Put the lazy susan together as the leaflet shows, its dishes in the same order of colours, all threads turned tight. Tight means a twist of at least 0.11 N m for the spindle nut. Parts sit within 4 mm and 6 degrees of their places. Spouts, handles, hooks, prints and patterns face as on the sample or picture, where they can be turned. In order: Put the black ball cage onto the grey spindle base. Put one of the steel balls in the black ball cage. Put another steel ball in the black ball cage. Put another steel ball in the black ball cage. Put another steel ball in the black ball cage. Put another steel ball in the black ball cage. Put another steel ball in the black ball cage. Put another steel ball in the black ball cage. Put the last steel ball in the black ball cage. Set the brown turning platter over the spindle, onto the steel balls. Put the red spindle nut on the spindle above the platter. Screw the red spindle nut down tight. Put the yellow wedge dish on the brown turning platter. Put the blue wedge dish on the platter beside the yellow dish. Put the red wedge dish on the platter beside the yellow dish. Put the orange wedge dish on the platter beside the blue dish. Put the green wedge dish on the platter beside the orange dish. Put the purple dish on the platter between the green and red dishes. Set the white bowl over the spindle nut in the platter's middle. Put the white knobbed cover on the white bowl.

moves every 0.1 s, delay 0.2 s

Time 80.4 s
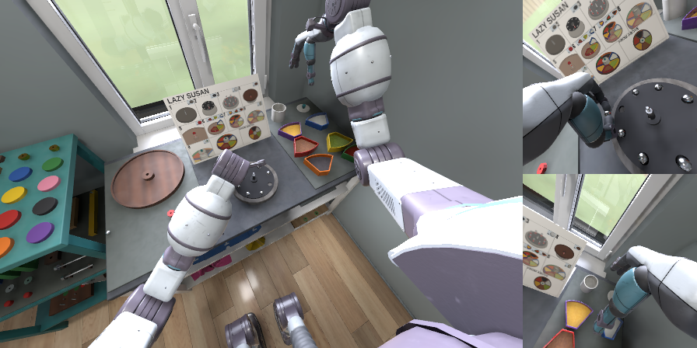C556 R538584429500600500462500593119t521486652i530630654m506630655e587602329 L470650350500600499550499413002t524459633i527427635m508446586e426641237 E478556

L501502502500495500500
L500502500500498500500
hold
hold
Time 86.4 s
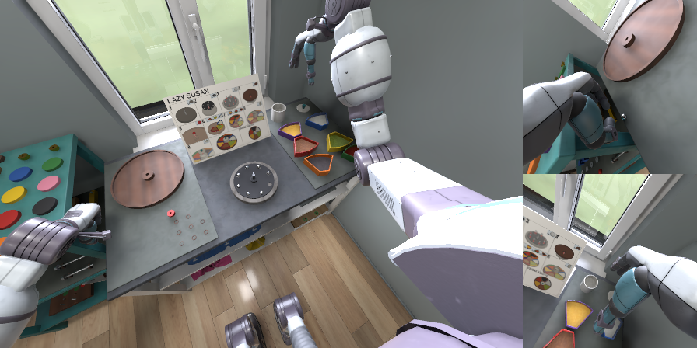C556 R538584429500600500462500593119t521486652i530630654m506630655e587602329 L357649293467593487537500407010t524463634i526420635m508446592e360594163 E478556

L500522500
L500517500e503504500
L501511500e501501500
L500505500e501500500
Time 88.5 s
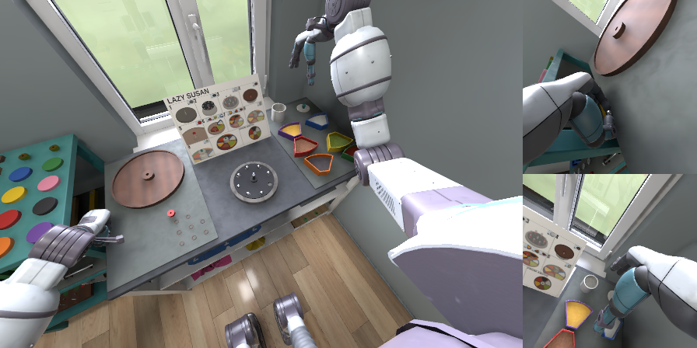C556 R538584429500600500462500593119t521486652i530630654m506630655e587603329 L356661294467593487537500407002t524459633i527427635m508446588e363599163 E478556

L500499500
L500493500
L502486500500500499500
L515481502501499498500
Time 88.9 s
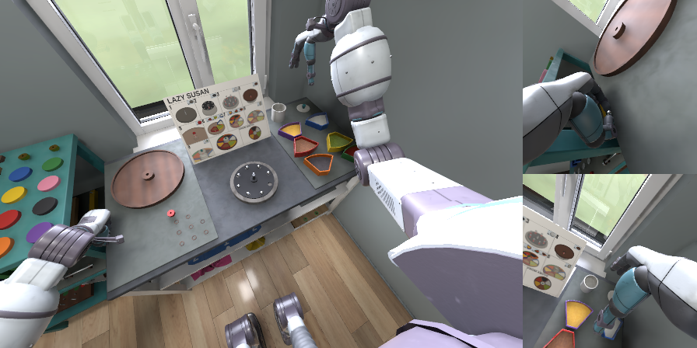C556 R538584429500600500462500593119t521486652i530630654m506630655e587603329 L357661293467593487537500407002t524459633i527427636m509446586e363599163 E478556

L530479505501497497500
L544482507501497497500
L553486508501497497500
L557491509501497497500e519532522
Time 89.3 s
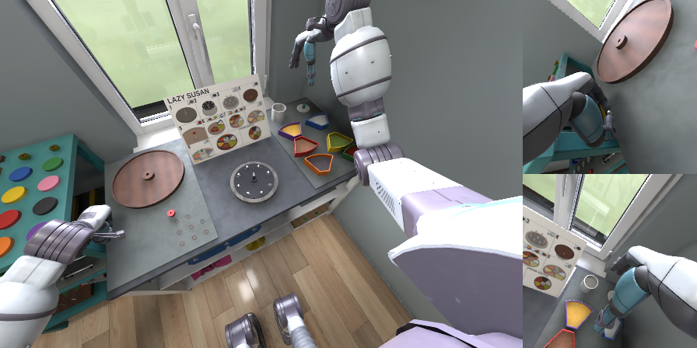C556 R538584429500600500462500593119t521486652i530630654m506630655e587603329 L365653295470595487540500408002t524459633i527427636m509446586e363600164 E478556

L558493509501497497500
L557493511501497497500
L557494512501497496500
L556494514501497496500e529533534
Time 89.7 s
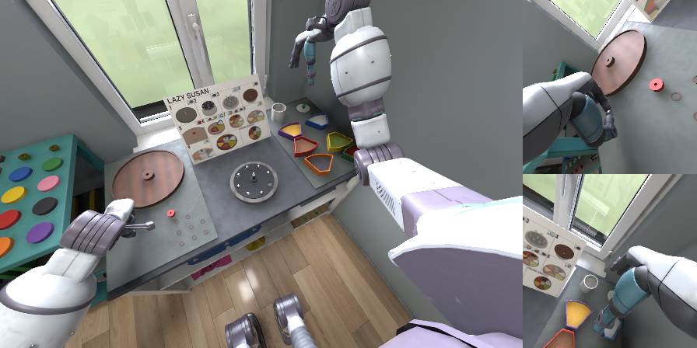C556 R538584429500600500462500593119t521486652i530630654m506630655e587602329 L388649298475596488543500410002t524459633i527427636m509446586e371613172 E478556

L556494515501497497500e531530537
L556494517501498497500e534529539
L556494518501498497500e536528540
L555494519501497497500e537525541
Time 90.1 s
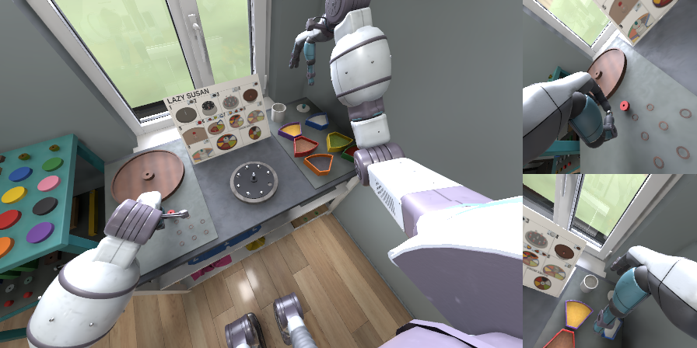C556 R538584429500600500462500593119t521486652i530630654m506630655e587603329 L412647304480597489547500412002t524459633i527427636m509446586e384627186 E478556

L554494520502497497500e539522541
L554494521502498497500e540519541
L554494521501498498500e541516541
L554494522501498498500e541512541
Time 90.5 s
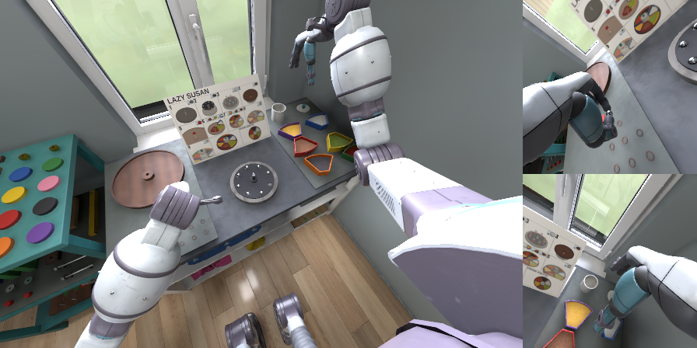C556 R538584429500600500462500593119t521486652i530630654m506630655e587602329 L435644312484598491550500414002t524459633i527427636m509446586e399637203 E478556

L554494522501498498500e541509539
L554495522501498497500e542507537
L553494524502498497500e542505535
L553496524502499498500e542503533
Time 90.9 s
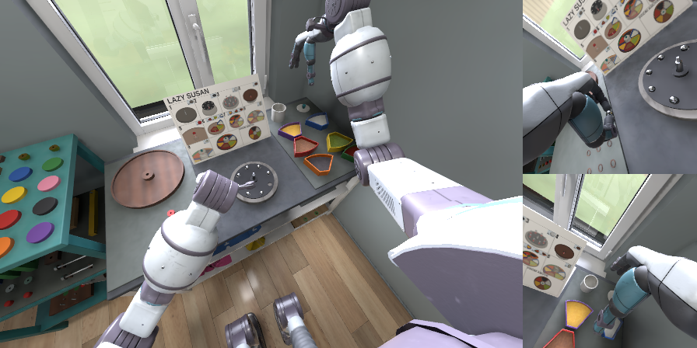C556 R538584429500600500462500593119t521486652i530630654m506630655e587603329 L457642321488599492553500415002t524459633i527427636m509446586e416643220 E478556

L553497523502499498500e543501531
L553499523502498497500e543499527
L553501523502497497500e543498524
L553506522503497497500e539496521
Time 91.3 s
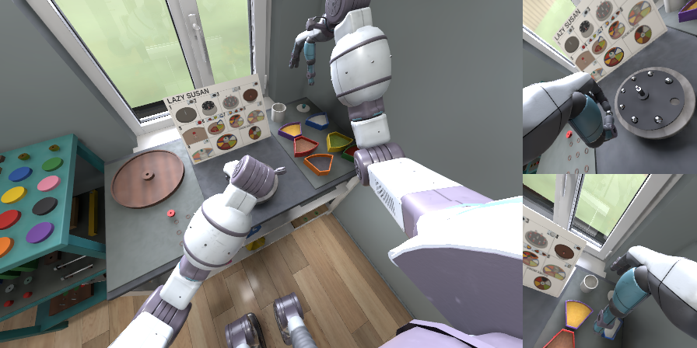C556 R538584429500600500462500593119t521486652i530630654m506630655e587602329 L480640331491599494555500417002t524459633i527427636m509446586e434644234 E478556

L550512521503497496500e522492524
L540519517503497496500e503490523
L528523513503497496500e492491518
L515521507503497497500e493496507
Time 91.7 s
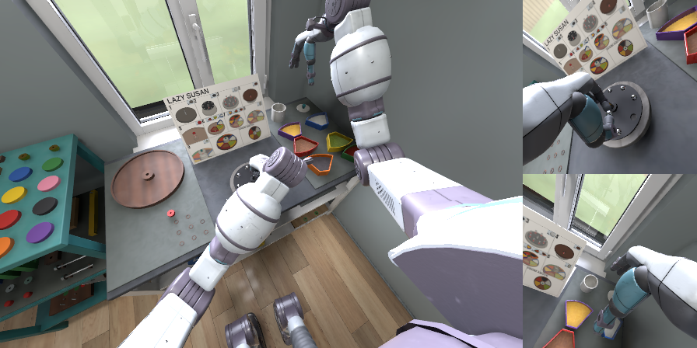C556 R538584429500600500462500593119t521486652i530630654m506630655e586603329 L501643341495600496559500419002t524459633i527427636m509446586e449642245 E478556

L505514503502498497500e496501498
L500509500
L499505499
hold
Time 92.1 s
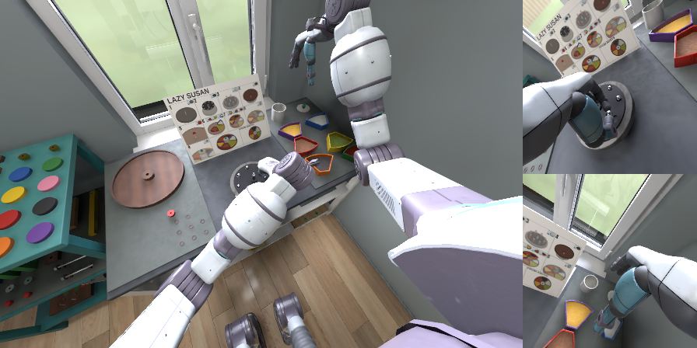C556 R538584429500600500462500593119t521486652i530630654m506630655e587602329 L507651344499600499562500422002t524459633i527427636m509446586e447640249 E478556

hold
hold
L500500500
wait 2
L499504500
L499509500
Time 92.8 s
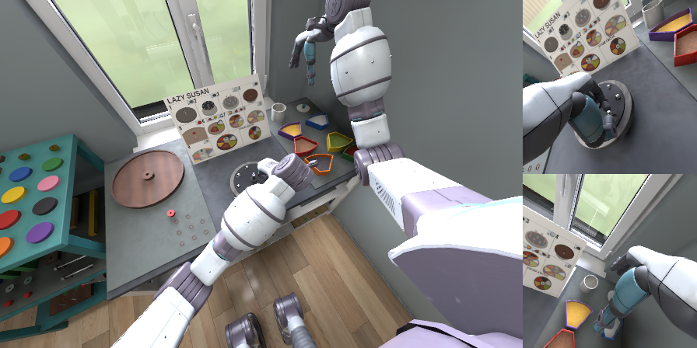C556 R538584429500600500462500593119t521486652i530630654m506630655e587602329 L507651343500600499562500421002t524459633i527427636m509446586e447641248 E478556

L499510499
L500508500t500499500
L500506500i500501500
L500505500t500501500i500499500
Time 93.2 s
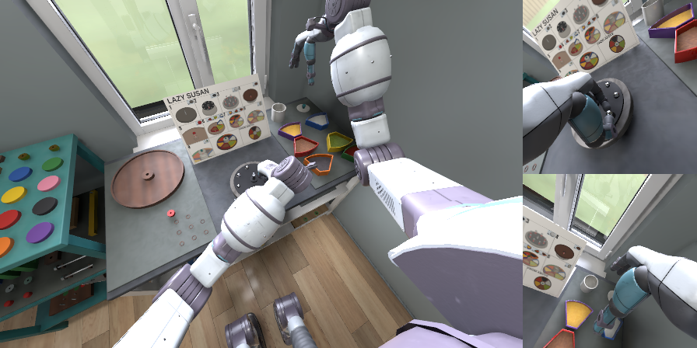C556 R538584429500600500462500593119t521486652i530630654m506630655e587603329 L507655343500600499562500421002t524459633i527427636m509446586e447641247 E478556

hold
Lt500501500i500499500
Lt500501500i500498500
Lt500504500i499495500m500500502
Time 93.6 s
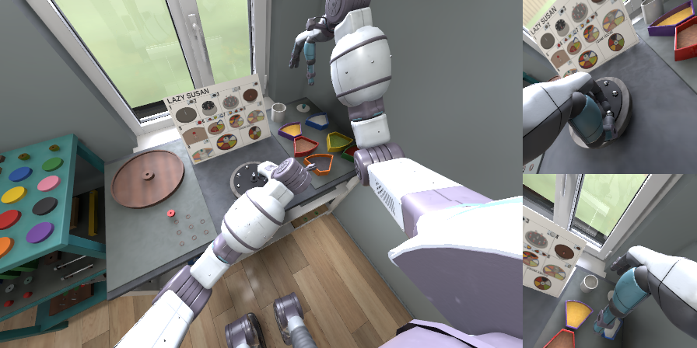C556 R538584429500600500462500593119t521486652i530630654m506630655e587602329 L507656343500600499562500422003t524460633i527426636m508446586e447641246 E478556

Li499494500m500500504
L500498500m500500505
L500494500t500501500m500500504
L498486500m500499503
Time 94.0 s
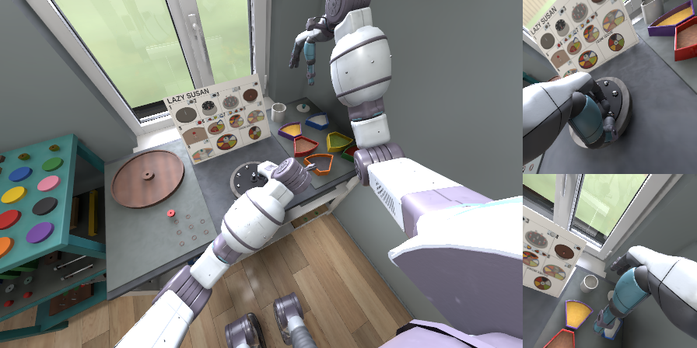C556 R538584429500600500462500593119t521486652i530630654m506630655e587602329 L507656343500600499562500421009t524463633i526421636m508446589e447641246 E478556

L496479500i500500499e498495509
L495478501e496495510
L494483501
L495491501
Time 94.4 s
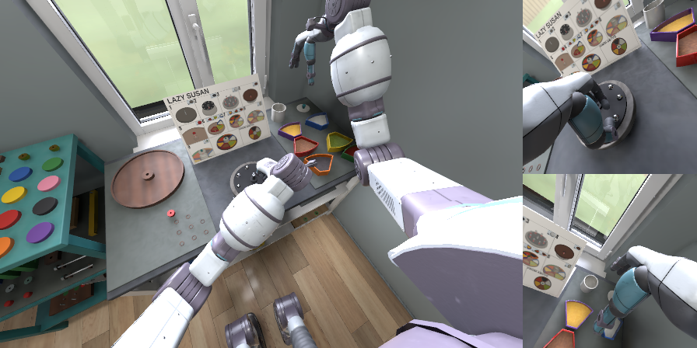C556 R538584429500600500462500593119t521486652i530630654m506630655e587603329 L506650343500600500562500421011t524464633i526420635m509445592e446641248 E478556

hold
hold
hold
Lt500501502i500498503m500500501
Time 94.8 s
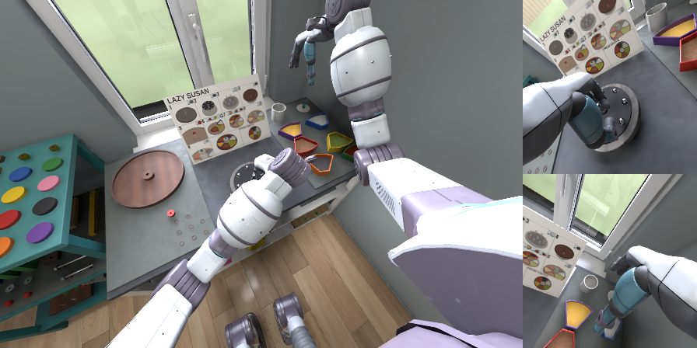C556 R538584429500600500462500593119t521486652i530630654m506630655e587602329 L504646344500600499562500421011t524464633i526420635m508445593e445640250 E478556

Lt500507509i498488512m499499513
Lt501521518i499472519m498488538
Lt499538518i503458515m499454556
Lt500538511i508464506m501429547
Lt498529502i507483501m502436524
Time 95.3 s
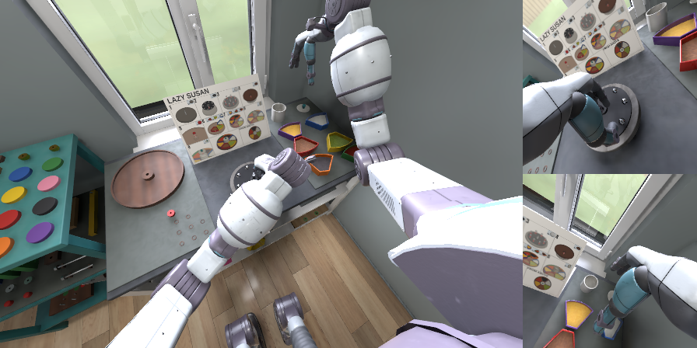C556 R538584429500600500462500593119t521486652i530630654m506630655e587603329 L504646344500600499562500421036t525477647i524400652m507442618e445640250 E478556

Lt498515498i506495499m502466504
Li503497499m501483499
Li502497499m501495499
Lm500498500
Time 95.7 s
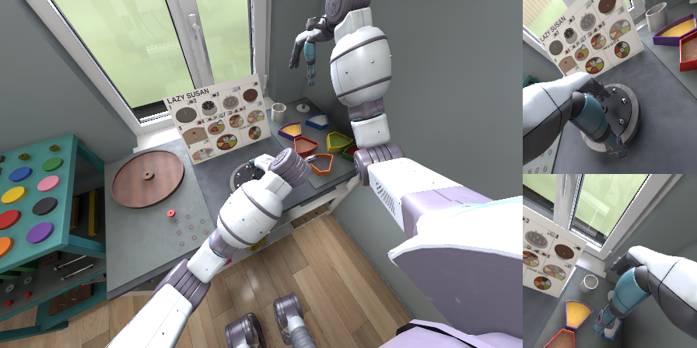C556 R538584429500600500462500593119t521486652i530630654m506630655e587603329 L504646344500600499562500421119t522512652i533373654m509373654e445640250 E478556

L500496500t499496501i500507501m500507500
L500490500t499492501i500511501m500510500
L499478501t500489501i500513501m500512500
L498464501500501500500t500489500i500511500m500512500e529503497
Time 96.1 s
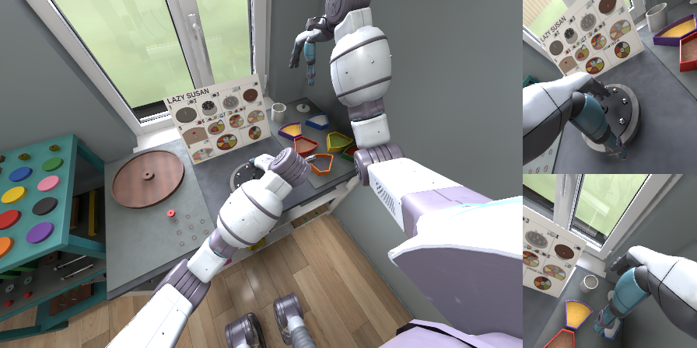C556 R538584429500600500462500593119t521486652i530630654m506630655e587602329 L504645344500600499562500421118t522511653i534375654m509372654e446640250 E478556

L493453503500502500500t500489500i500510500m500511501e554507487
L486451504500502500500t500489500i500511500m500511501e561505487
L474456508500502501500t500489500i500511500m500511500e539499499
L461468513500503501500t500489500i500511500m500511500e506496508
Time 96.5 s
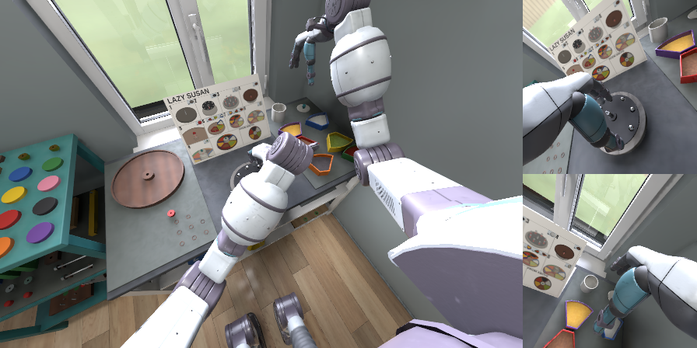C556 R538584429500600500462500593119t521486652i530630654m506630655e587603329 L502630345501600499561499420089t522497653i534389655m509387655e457641249 E478556

L450484516500503501500t500490500i500504500m500505500e470495514
L445498517501502501500t500497500i500504500m500505500e439495514
L444508515501502500500t500497500m500504500e431495506
L444511513500502500500t500501500i500501500m500501500e445497496
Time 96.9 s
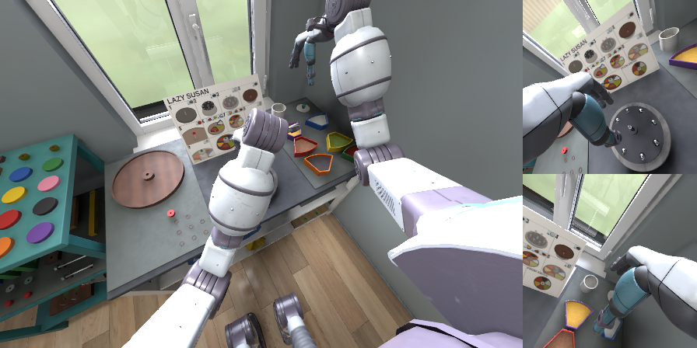C556 R538584429500600500462500593119t521486652i530630654m506630655e587603329 L485619350500600499557500418066t522485653i534400655m509398655e461639251 E478556

L445512510500502500500t500497500i500502500m500501500e460500488
L445513507500502500500t500499500i500501500m500501500e466502484
L445513506e463501483
L444513505501502500500t500497500i500502500m500503500e446493485
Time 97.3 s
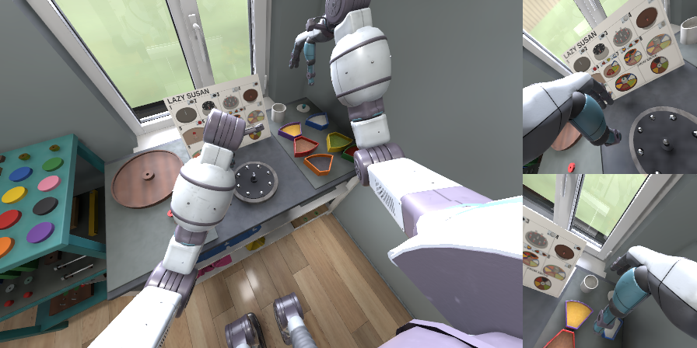C556 R538584429500600500462500593119t521486652i530630654m506630655e587603329 L462624355499600500555500416062t522484653i534402655m509400655e438638251 E478556

L443513503t500499500i500499500m500501500e439489484
L442512502i500499500e449490481
L444512500500502499500i500499500
L445512500
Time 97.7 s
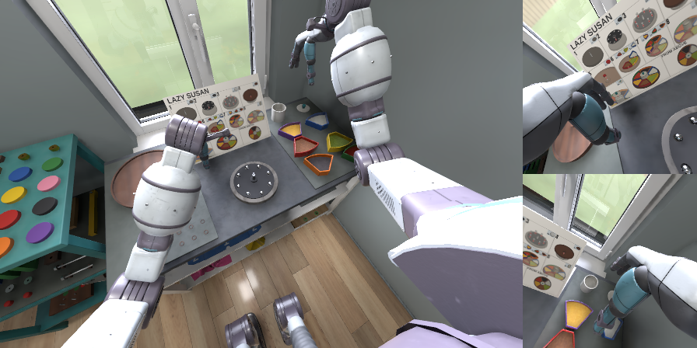C556 R538584429500600500462500593119t521486652i530630654m506630655e587602329 L439629356499600500553500415059t522482653i534403655m509403655e418636245 E478556

L444513499
L444513499501501500500
L443513499
L444513498501501500500e473491480
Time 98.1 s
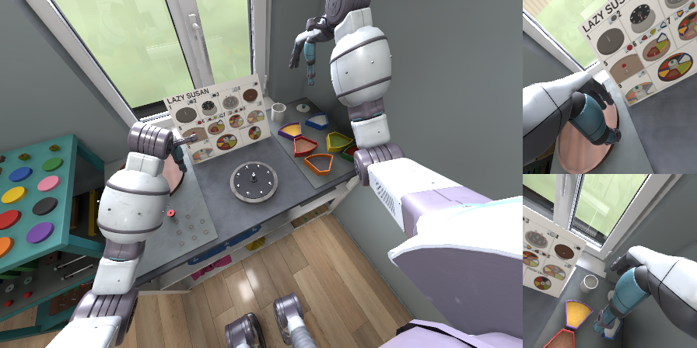C556 R538584429500600500462500593119t521486652i530630654m506630655e587603329 L415634356500600500551500414060t522482653i534402655m509402655e404633236 E478556

L444514498500501500500
L444514498500502500500
L449515498
L457514498501501500500
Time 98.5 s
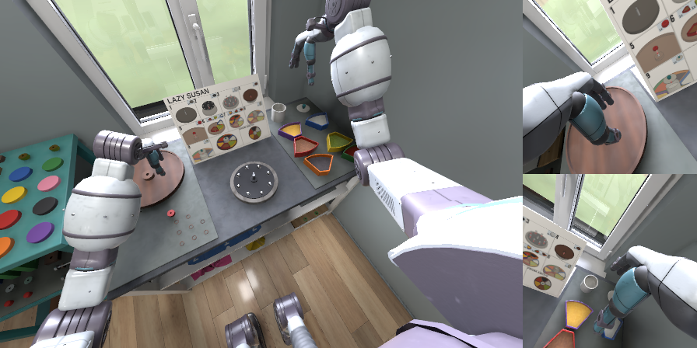C556 R538584429500600500462500593119t521486652i530630654m506630655e587603329 L392640356500600500549500413060t522482653i534402655m509402655e394630228 E478556

L469511499501501501500
L481508500501501501500
L491505500
L497504500500501500500
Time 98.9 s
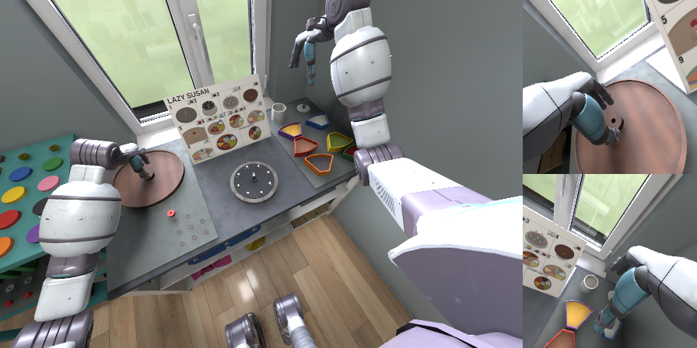C556 R538584429500600500462500593119t521486652i530630654m506630655e587603329 L376645355500600500547500412060t522482653i534402655m509402655e388627223 E478556

L499502500
hold
hold
hold
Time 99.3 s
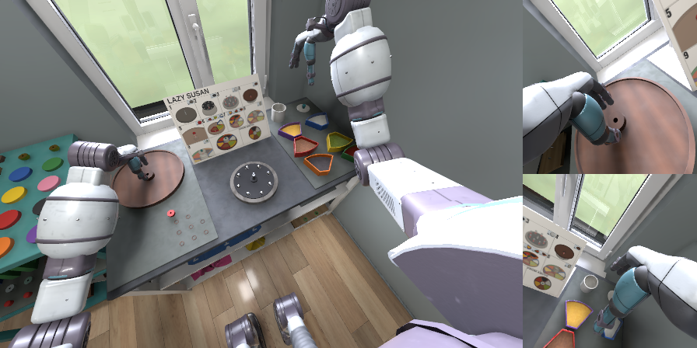C556 R538584429500600500462500593119t521486652i530630654m506630655e587603329 L374646355500600500546500411060t522482653i534402655m509402655e387627222 E478556

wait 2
L500504500
L500509500
L500514500
L500516499t500498500i500502500m500502500
L500515499t500495500i500505500m500505500
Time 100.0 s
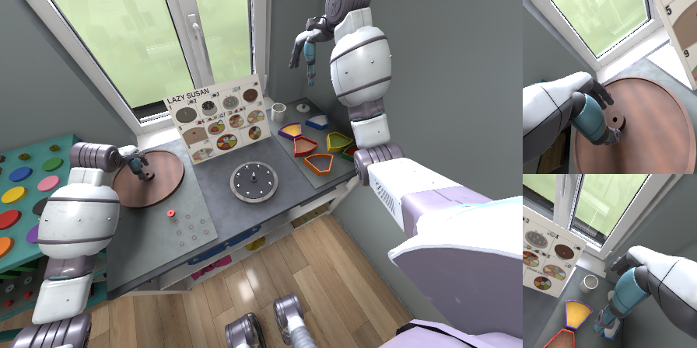C556 R538584429500600500462500593119t521486652i530630654m506630655e587603329 L374648355500600500546500411060t522482653i534402655m509402655e387627222 E478556

L500510500i500505500m500505500
L500504500t500495500i500505500m500505500
L500501500t500496500i500506500m500505500
Lt499496500i500506500m500505500
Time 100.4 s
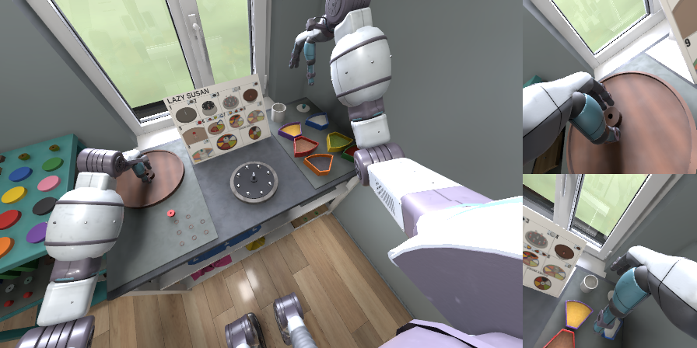C556 R538584429500600500462500593119t521486652i530630654m506630655e587603329 L374654355500600500546500411052t522479653i534406655m509406655e388628220 E478556

Lt499496500i500506500m500505500
Lt500496500i500506500m500505500
Lt500501500i500501500m500502500
Lt501491498i499505498m500504498
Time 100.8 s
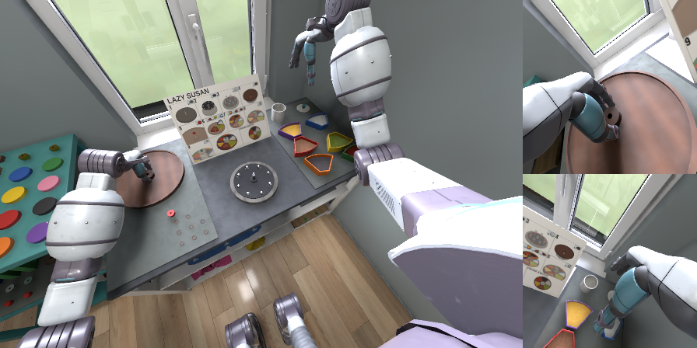C556 R538584429500600500462500593119t521486652i530630654m506630655e587603329 L374654355500600500546500411042t521474653i534413655m509412655e388629220 E478556

Lt501481496i499509498m500508497
Lt502473493i499513496m500512495
Li499513497
Lt502474494i498514497m499513496
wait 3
L500494500500501500500
L501487499500502500500
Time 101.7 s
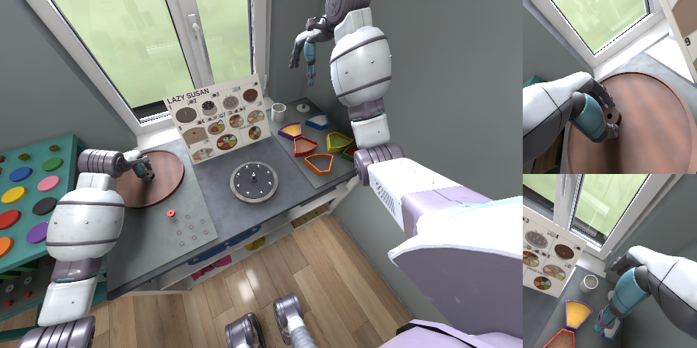C556 R538584429500600500462500593119t521486652i530630654m506630655e587603329 L374654355500600500546500411038t521472653i533414655m509414654e388629220 E478556

L507478493500506500500
L515473485500510500500
L525473475500513500500
L533479468500514500500
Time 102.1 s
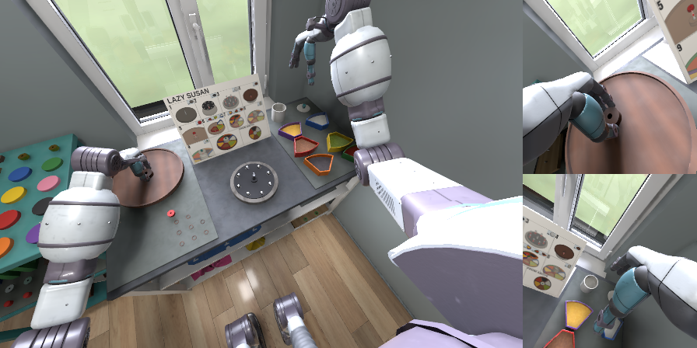C556 R538584429500600500462500593119t521486652i530630654m506630655e587602328 L376649353500600500541500409038t521472653i533414655m508414654e387627219 E478556

L540485468499514500500
L545487473499515499500
L549487482500516499500
L552488489499516499500
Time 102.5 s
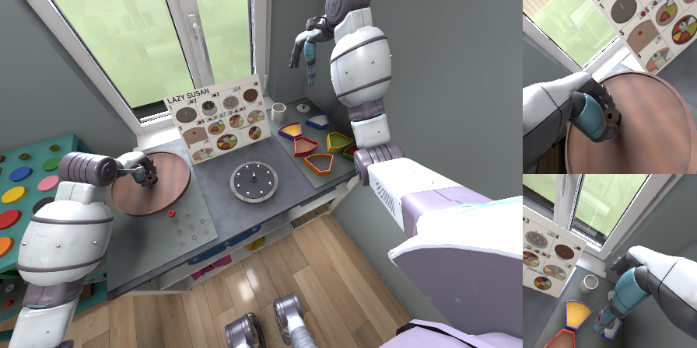C556 R538584429500600500462500593119t521486652i530630654m506630655e587603329 L391641341499600501522501403038t521472653i533414655m508414654e383627210 E478556

L553487497499514499500
L553486504500513499500
L553488509500512499500
L552488512499511499500
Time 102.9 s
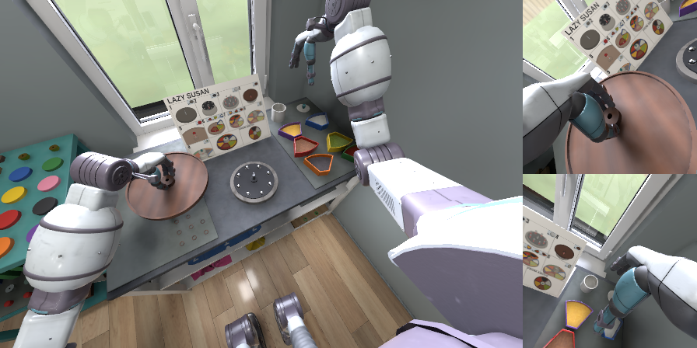C556 R538584429500600500462500593119t521486652i530630654m506630655e587602329 L412636338499600501501501400038t521472653i533414655m508414654e384627209 E478556

L552489514499510499500
L550490514500510500500
L542494512500511500500
L532497509500511499500
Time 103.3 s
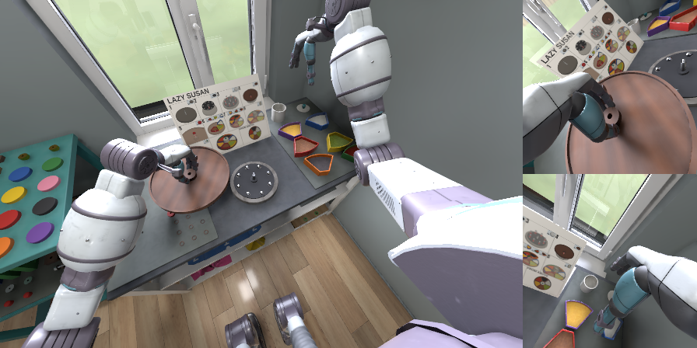C556 R538584429500600500462500593119t521486652i530630654m506630655e587602329 L434632343500600500485500401038t521472653i533414655m508414654e389629221 E478556

L518500505500508499500
L508501502501506499500
L502500500
hold
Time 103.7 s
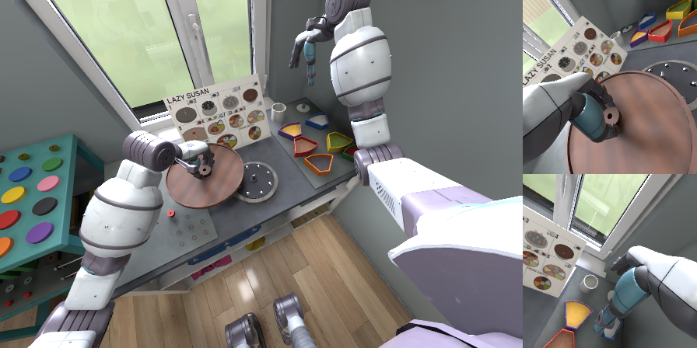C556 R538584429500600500462500593119t521486652i530630654m506630655e587602329 L445632346499600500472500404038t521472653i533414655m508414654e394629230 E478556

L500498500500501500500
hold
hold
hold
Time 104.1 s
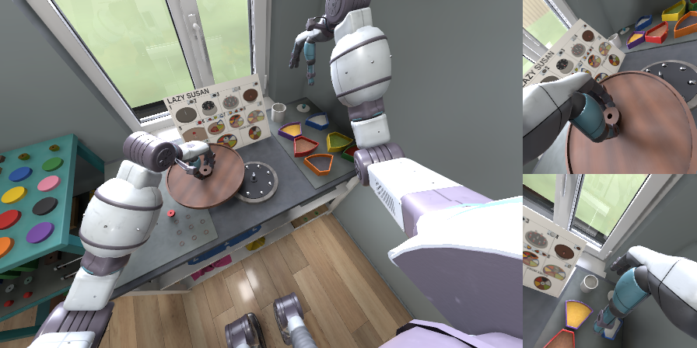C556 R538584429500600500462500593119t521486652i530630654m506630655e587603329 L445633346500600500469500405038t521472653i533414655m508414654e393629229 E478556

hold
L507498500
L517499500
L532499501
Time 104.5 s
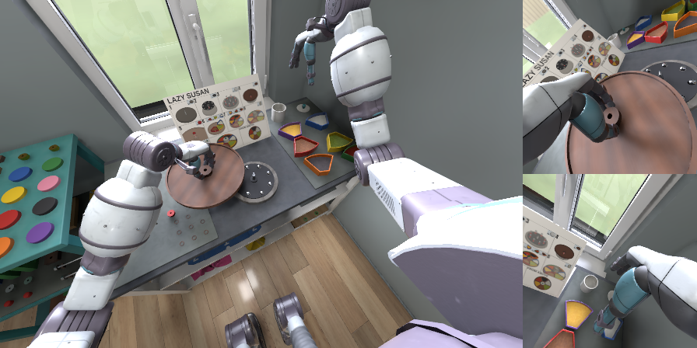C556 R538584429500600500462500593119t521486652i530630654m506630655e587603329 L445633346500600500470500405038t521472653i533414655m508414654e393629229 E478556

L544498503500500500500
L555497503500500499500
L559498503
L559499503
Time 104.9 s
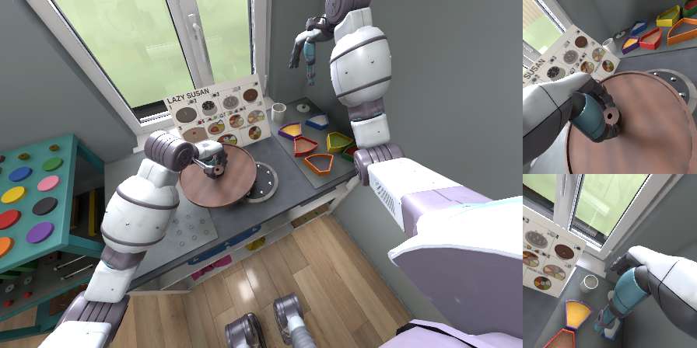C556 R538584429500600500462500593119t521486652i530630654m506630655e587602329 L460633347500600500470500405038t521472653i533414655m508414654e400631234 E478556

L556498503
L546497503e526503517
L534498502e510497515
L520499501e497494511
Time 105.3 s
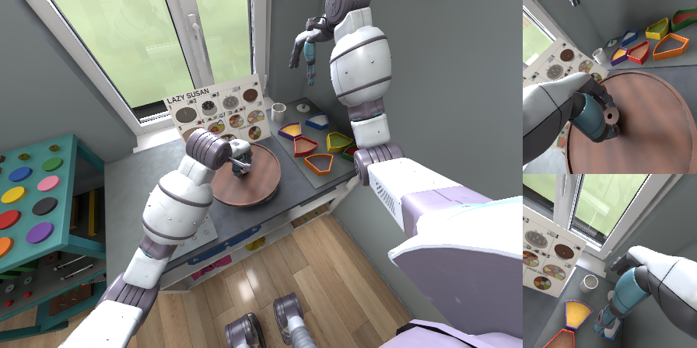C556 R538584429500600500462500593119t521486652i530630654m506630655e587602329 L483633348501600500470500405038t521472653i533414655m508414654e414635243 E478556

L511501500e493495507
L504504500500500499500e494498501
L501506500e496501497
L500507500
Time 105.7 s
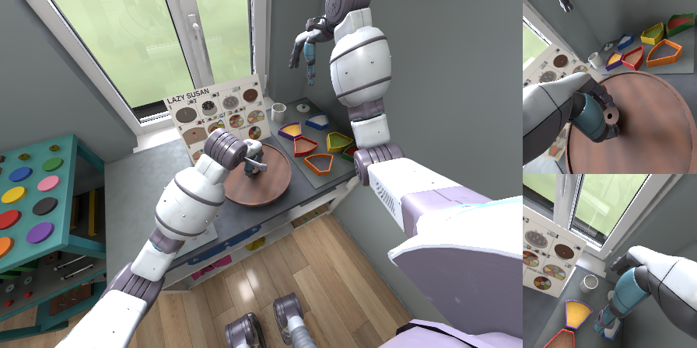C556 R538584429500600500462500593119t521486652i530630654m506630655e587603329 L491634349501600500470500405038t521472653i533414655m508414654e416633248 E478556

L500506499
L500506500
L500506500
L500505500
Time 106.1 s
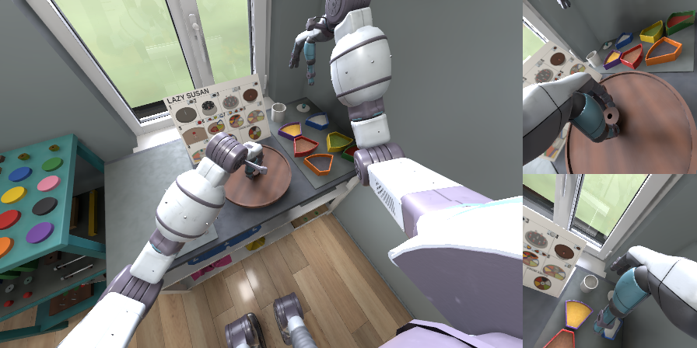C556 R538584429500600500462500593119t521486652i530630654m506630655e587602329 L492637349501600500470500405038t521472653i533414655m508414654e415634247 E478556

L500504499
L500502499
Lt501474493m500512496
hold
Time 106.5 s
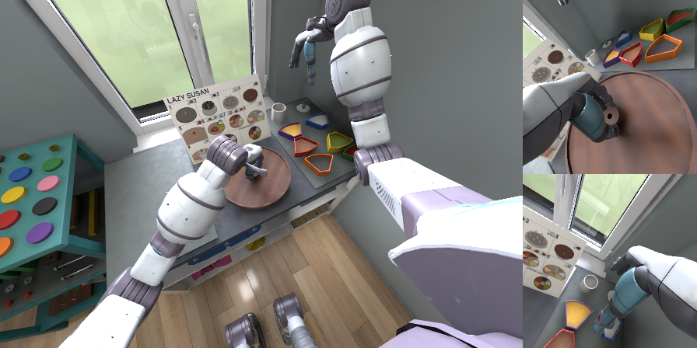C556 R538584429500600500462500593119t521486652i530630654m506630655e587602329 L492640349501600500470501405038t521472653i533414655m508414654e416634245 E478556

hold
L500503500
L500508500
L500510499
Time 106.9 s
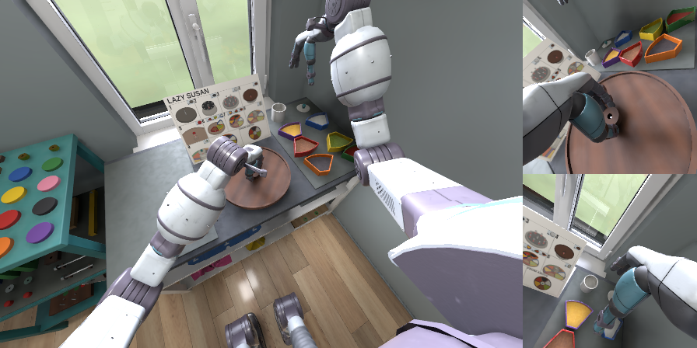C556 R538584429500600500462500593119t521486652i530630654m506630655e587602329 L492640349501600500470501405038t521472653i533414655m509414655e415635245 E478556

L500508500
L499507500
L499505500
L500502499
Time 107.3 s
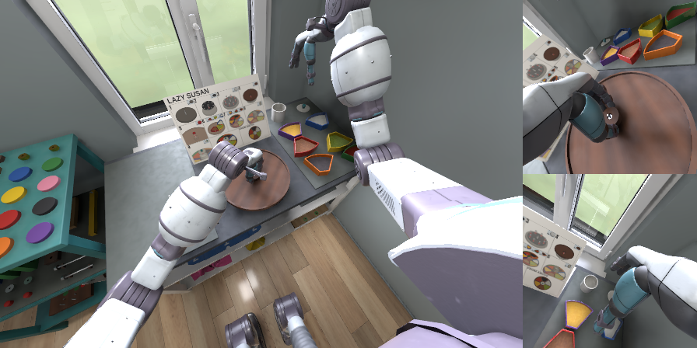C556 R538584429500600500462500593119t521486652i530630654m506630655e587602329 L492645349501600500470501405038t521472653i533414655m509414655e416636243 E478556

hold
hold
L500500500
L500501500t502481496i499510498m500509497
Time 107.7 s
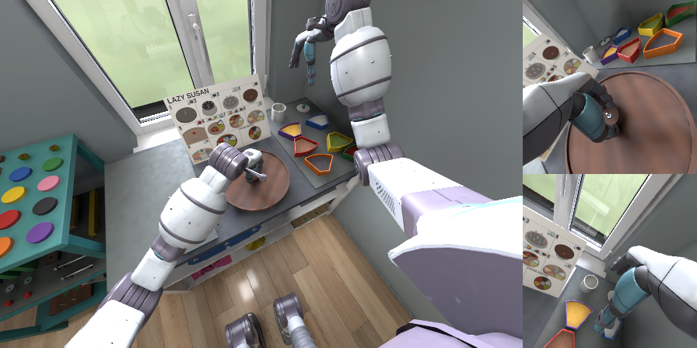C556 R538584429500600500462500593119t521486652i530630654m506630655e587603329 L491646349501600500470501405038t520472653i533414655m509414655e416636242 E478556

Lt501493499i500504499m500503499
Lt500501500i500499500m500499500
L500500500
L500498500t500501500i500499500m500499500
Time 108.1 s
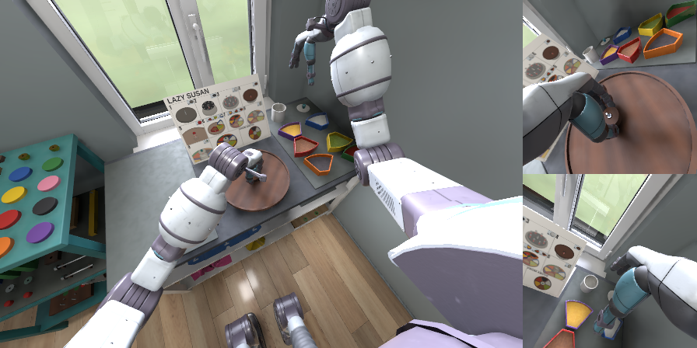C556 R538584429500600500462500593119t521486652i530630654m506630655e587603329 L491646349501600500470501405039t521473653i534414655m509413655e416636242 E478556

L500493500i500499500m500499500
L500487500
L500481500
L500479500500499500500t500499500i500499500
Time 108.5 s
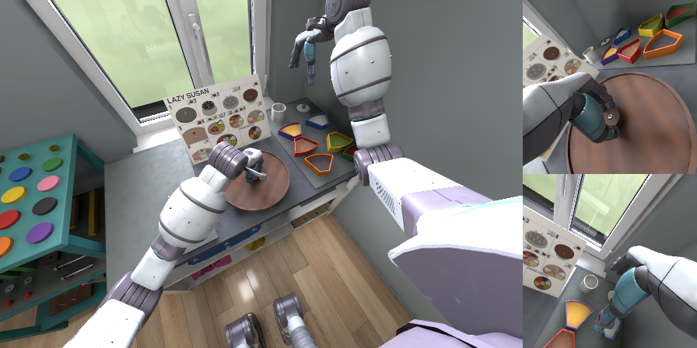C556 R538584429500600500462500593119t521486652i530630654m506630655e587603329 L491644349501600500470501405042t520475653i534412655m509411655e416636242 E478556

L497482499500494500500t501498500
L491488497500488500500
L478493490500483501500
L464495483500481501500i500501500e491505480
